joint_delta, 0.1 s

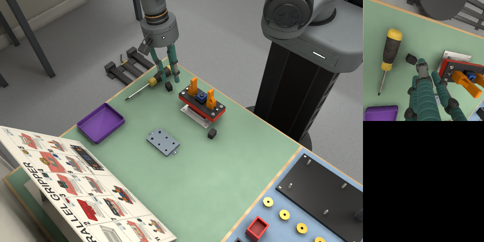R joints -3 66 41 114 0 41 39, 379 -238 79, 1 20 -98, -85 52 9, 34. Torso joints 753. Base. Camera 840 278 809, -40 -41 -82, -69 73 -3

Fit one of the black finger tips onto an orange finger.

R430549498534468368743500 B500500500
